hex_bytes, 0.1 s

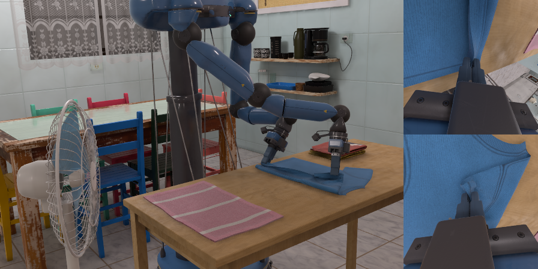R 486 529 1589, -15 95 -29, -42 -33 -84, 5. L 253 537 1798, -51 79 -35, -65 -62 -45, 5. Base. Camera 1348, -1 22 98, 100 4 0

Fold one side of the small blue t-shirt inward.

8007EA83C80280D7BFECA80A7F28117DC807806EE8800800800
